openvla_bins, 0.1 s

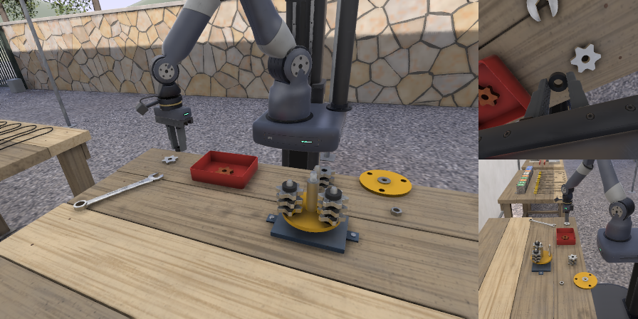R -184 -43 820, 7 89 46, -81 -21 54, 27. Base. Camera 1210, -7 -89 -46

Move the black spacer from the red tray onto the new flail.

119 127 134 128 131 130 36 128 128 128
